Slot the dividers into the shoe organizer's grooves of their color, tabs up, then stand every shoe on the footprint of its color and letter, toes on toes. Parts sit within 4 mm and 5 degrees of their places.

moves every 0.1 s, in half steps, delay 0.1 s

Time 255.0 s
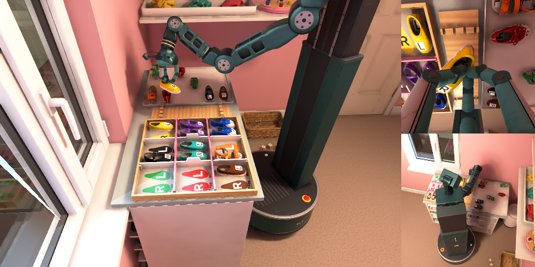C541 R457647511498600500545501589000t500490652i505503650m494504652e522621511

R457464376499442498500t499531478i470484473m531480469
R465466375498444501500t499531478i470484473m531480469
R470470378498446501500t499531478i470484473m531480469
R479478402500456500500t499531478i470484473m531480469
R487486427500470500500t499531478i470484473m531480470
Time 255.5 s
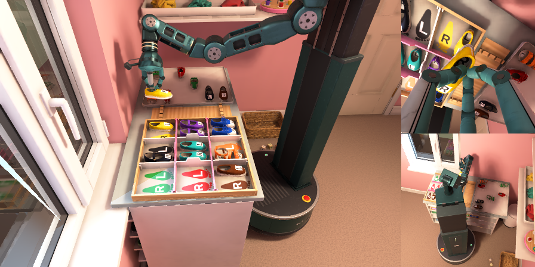C541 R446638479499600499495501600000t500490652i505503650m494504652e509601495

R495496457499482498500t499531478i470484473m531480470
R498498476497490500500t499531478i470484474m531479470
R498500491498496501500t499531478i470484474m531479470
Rt499531478i470484474m531479470
Rt499531478i470484474m531479470
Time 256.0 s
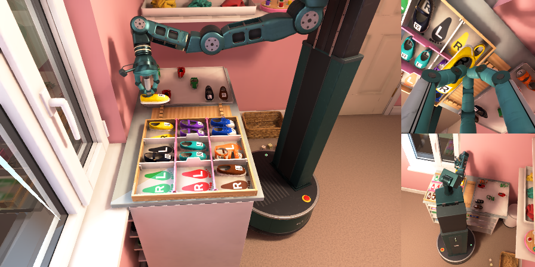C541 R445636467499600498478501598000t500490652i505503650m494504652e506591488

Rt499531478i470484474m531479470
Rt499531478i470484474m531479470
Rt499531478i470484474m531479470
Rt499531477i470485474m531479470
R501500502t499531477i470485474m531479470
Rt499531477i470485474m531479470
Rt499531477i470485474m531479469
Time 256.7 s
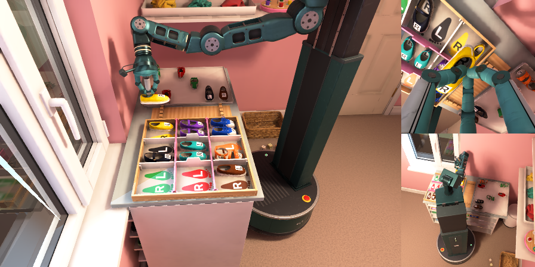C541 R445637467499600498478501598000t500490652i505503650m494504652e506591488

Rt498531477i470485474m531479469
Rt498531477i470485474m531479469
R500502500t498531477i471485474m531479469
R500512500t498531477i471485474m531479469e499510498
R500528500t498531477i471485475m531479470e499524498
R500542500t498532477i471485475m531479470e500536500
R500546500t498532477i471485475m531479470e500540500
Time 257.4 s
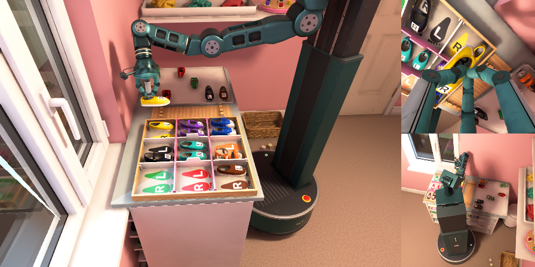C541 R445641467499600498478501598000t500490652i505503650m494504652e506594489

R500544500t498532477i471485475m531479469e500540500
R500540500t498532477i471485475m531479469e500538500
R500536500t498532477i471485475m531479469e499536498
R500534500t498532476i471486475m531479469e499536498
R502536499t498532476i471486475m531478469e499538498
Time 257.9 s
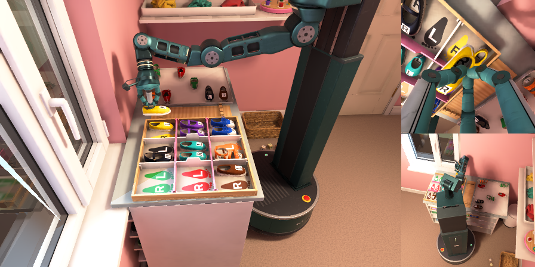C541 R445652467499600498478501598000t500490652i505503650m494504652e506604489

R502532499t498532477i471486476m531478470e497536500
R500536500t498532477i471486476m531478470e500536500
R500534500t498532476i471486475m531478469e500536500
R500536500t498532476i471486475m531478469e500534500
R500532500t498532476i471486476m531478469e500532500
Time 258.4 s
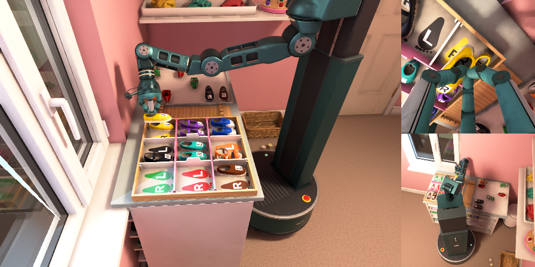C541 R445661467499600498478501598000t500490652i505503650m494504652e506614489

R500532500t498532476i471486476m531478469e500532500
R500530500t498532476i471486476m531478469e500532500
R500524500t498532476i471486476m531478469e497530500
R500512500t498532476i471486476m531478469e497520500
Rt498532476i471486476m531478469
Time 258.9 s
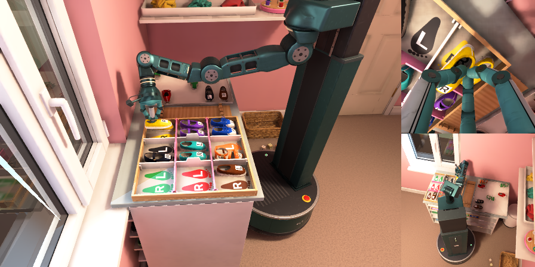C541 R445669467499600498478501598000t500490652i505503650m494504652e506622489

Rt498532476i472486476m531478469
Rt498532476i472486477m531478469
Rt498532476i472487477m531478469
R502504499t498532476i472487477m531478469
R503518497502500499500t498532476i472487477m531478469
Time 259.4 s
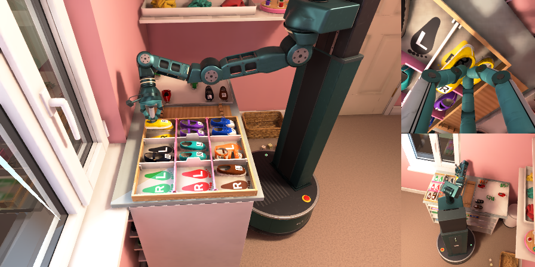C541 R445668467499600498478501598000t500490652i505503650m494504652e506623489

R505532496503500500500t498532476i472487477m531478469
R505534496503500500500t498532476i472487477m531478469
R502528499t498532476i472487477m531478469
R500532500t498532476i472487477m531478469
R501540502t498532476i472487478m531478469
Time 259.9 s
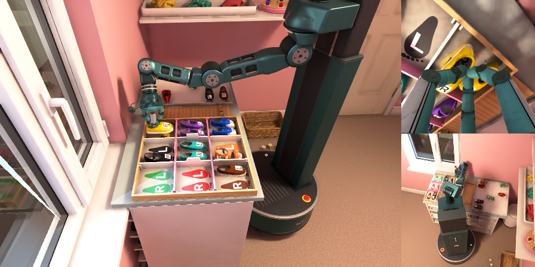C541 R445675467499600500478500598000t500490652i505503650m494504652e507627488

R501538502t498532476i472487478m531478469
R500530500t498532476i472487478m531478469
R500522500t498533476i472487478m531478469
R500514500t498533476i472487478m531478469
R500508500t498533475i472487477m531478469
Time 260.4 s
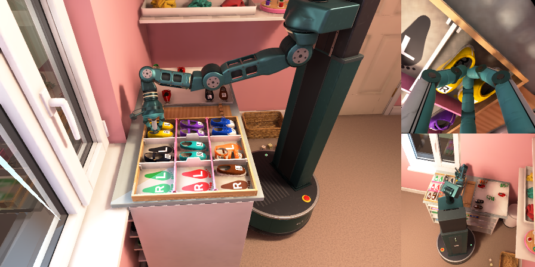C541 R445684467499600500478500598000t500490652i505503650m494504652e508629488

R500506500t498526483i478490484m524483479
Rt499509495i492496495m509493494
Rt500499500i501500500m499500500
R500506503t500499500
Rt500499500i501501500m499501500
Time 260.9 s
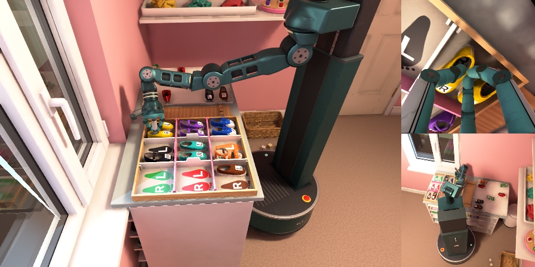C541 R445684467499600500478500598002t500488652i506504651m492505653e508629488

Rt500499499i502501500m499501499
Rt500496499i505503500m494503499
Rt500495500i506503501m492504500
Ri506503502
Rt500499501m497502501
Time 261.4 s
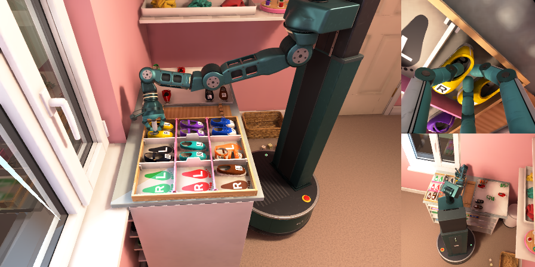C541 R445684467499600500478500598014t500483652i511507651m486508652e508629488

Rt500501500
Rm501500500
R498498501
hold
hold
hold
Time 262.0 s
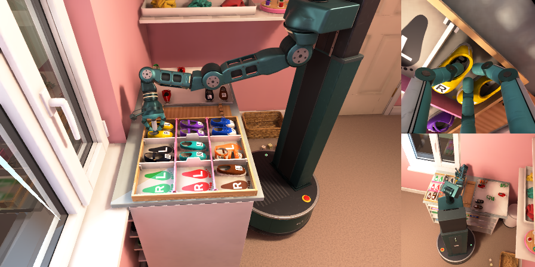C541 R445684467499600500478500598017t500483652i514508652m485509652e508629488

R500496500
R500490500
R500480500
R502470499
R502456499
R502452499t500502500i499500500m502499500
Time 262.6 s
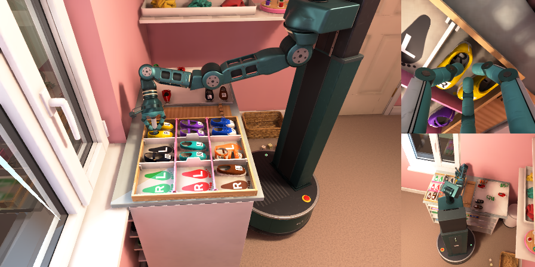C541 R445680467499600500479500598017t500483652i514508652m485509652e508628488

R499464490500498500500t500504498i495497497m505497497
R502484477t500501500i499500500m501499500
R505494454500496503500t500504499i494497498m505497498
R508492430498494504500t500508496i489494494m510494494
R516492402500492506500t500499501i502501501m498501501
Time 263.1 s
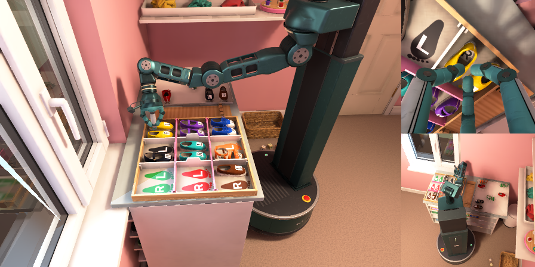C541 R446673463498600500477500597010t500486652i511506651m488507651e507627485

R521492382498490507500m495503503
R529494370498488507500
R535494368498488507500
R543496369497488508500
R550496371495488507500
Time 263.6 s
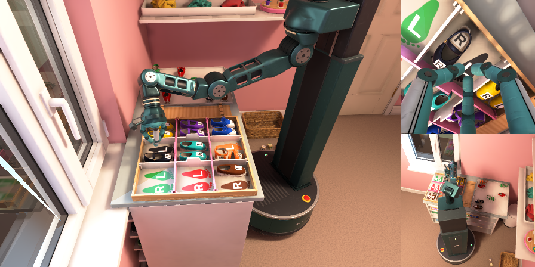C541 R452671433493600498468499595012t500485652i512507652m487507652e511630469

R557496373495488507500
R560496376497490508500
R568496379497490508500
R572496384495488507500
R579498386497488505500
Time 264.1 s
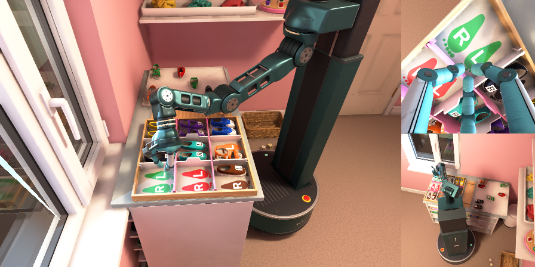C541 R466670400486599494459499591013t500485652i513507652m487507652e521634451

R581498389497488505500
R588498394495488507500
R593498400495490507500
R599498403495490507500
R602498407495488507500
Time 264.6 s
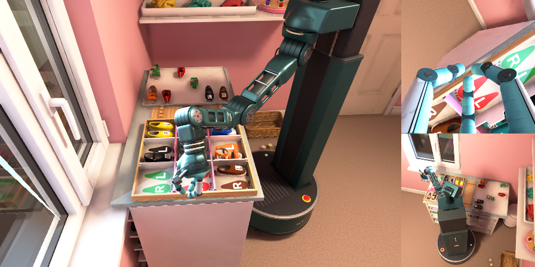C541 R488669371482598490450500586013t500485652i513507652m487507652e534637436

R606498412495488507500
R609498415497490505500
R614498421495490504500
R616498427494488505500
R619500433494488505500
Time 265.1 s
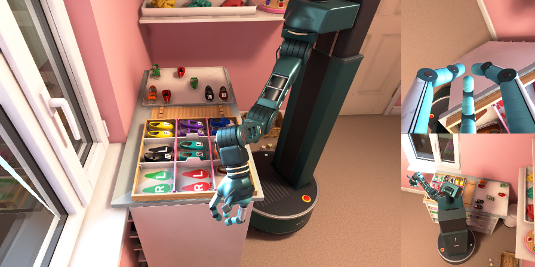C541 R516669349478596485442500581013t500485652i513507652m487507652e550638425

R623500437495490507500
R625500443495490507500
R629500448494488505500
R630500455495488504500
R632500461495490504500
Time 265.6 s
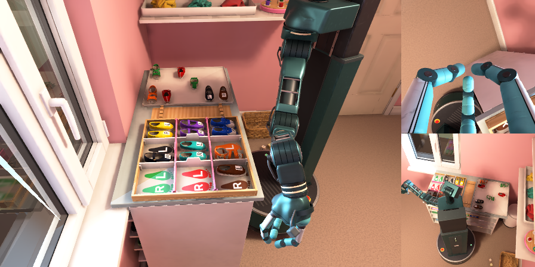C541 R549669332474594478434500575013t500485652i513507652m487507652e568639418

R635500467494490505500
R636500471494490505500
R638500477494490505500
R638500483494490502500
R638502490494488502500
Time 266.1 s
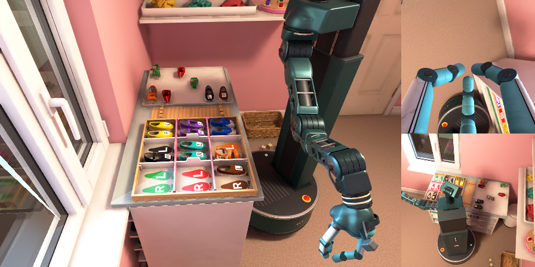C541 R584669324472592471427500569013t500485652i513507652m487507652e588639415

R638502495494488505500
R639502503494490505500
R638502508495490504500
R637502512494490502500
R632504516494490502500
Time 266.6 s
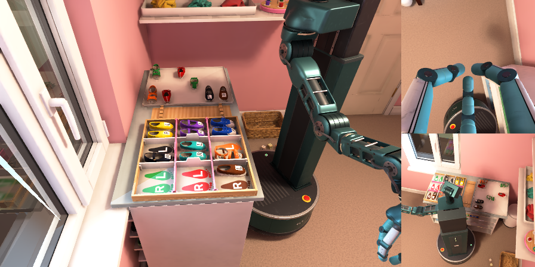C541 R620670323472589464421500561013t500485652i513507652m487507652e607638416

R616506519494492502500
R595506519495492504500
R565506515497494503500
R542504509
R517502504
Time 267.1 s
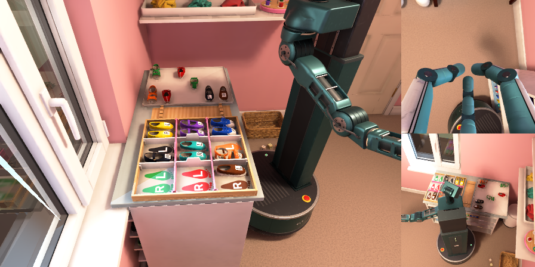C541 R647671328472587459417500556013t500485652i513507652m487507652e622635420

hold
R498500501
R500500500
hold
hold
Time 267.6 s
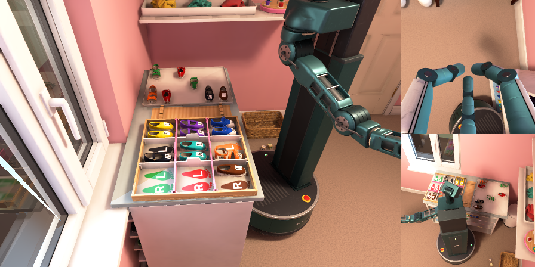C541 R650671328472587459417500555013t500485652i513507652m487507652e623635420

hold
B499500497
B498500490
B497500481
B496500472
R497500500 B495500465
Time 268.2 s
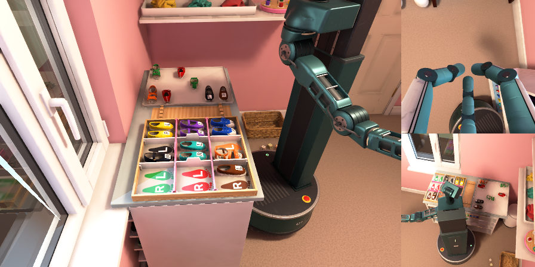C541 R645671327471587459419500558013t500485652i513507652m487507652e622635420

B493500458
R497500500 B492500452
B491500445
B491501439
B490501433
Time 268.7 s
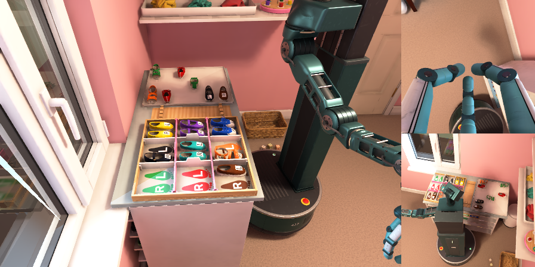C541 R618671325465587465430500571013t500485652i513507652m487507652e612635420

R498500501 B489501429
R498500501 B487501425
B487501421
R500498500 B487501417
B487501415
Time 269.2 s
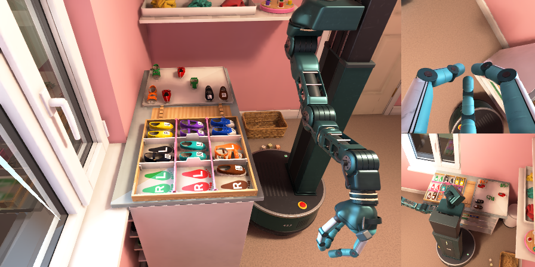C541 R576671330456587476451500587013t500485652i513507652m487507652e597635424

B486501414
B486501413
R500500500 B486501412
B486501411
B486501413
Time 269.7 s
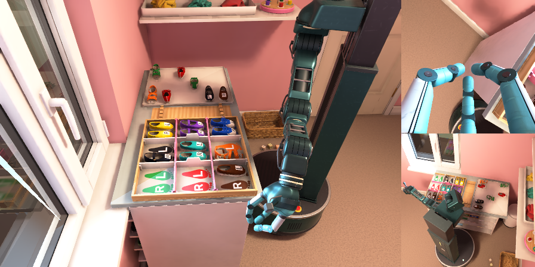C541 R532671350451587490481500598013t500485652i513507652m487507652e580635433

B486501416
B487501418
B487501421
B488501425
B489501430
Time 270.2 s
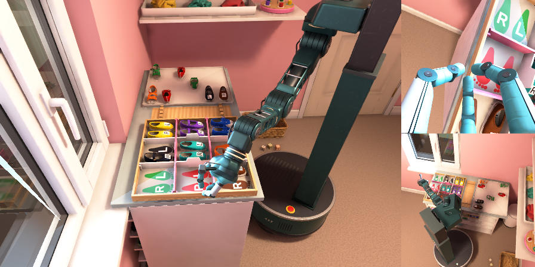C541 R497671381450587505510500599013t500485652i513507652m487507652e568635446

B490501435
R502500499 B490501441
B491501447
B493501454
B494501461
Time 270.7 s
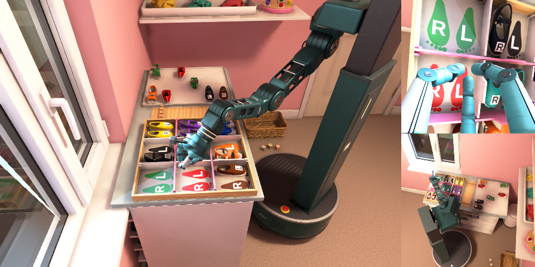C541 R479671409453587516532500595013t500485652i513507652m487507652e562635458

R500498500 B495500468
B496500475
B497500482
R503500497 B498500490
hold
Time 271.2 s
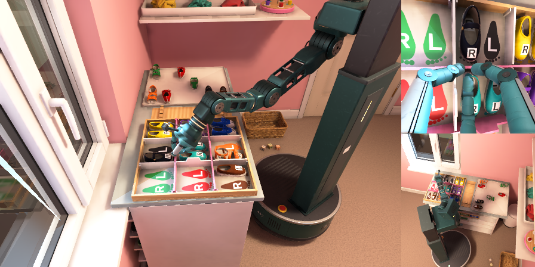C541 R473671423455587520541500591013t500485652i513507652m487507652e560635464

hold
hold
hold
B507500503
B520500507
B536500513
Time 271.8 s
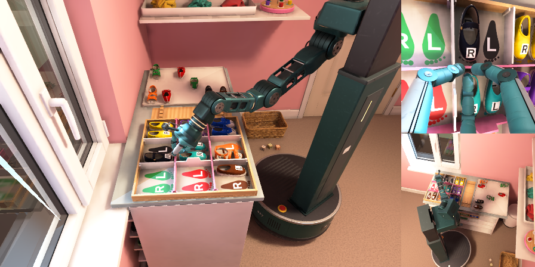C541 R473671423454587521541500591013t500485652i513507652m487507652e559635464

B548501517
B557501521
R500500500 B562501522
B562501521
B559501522
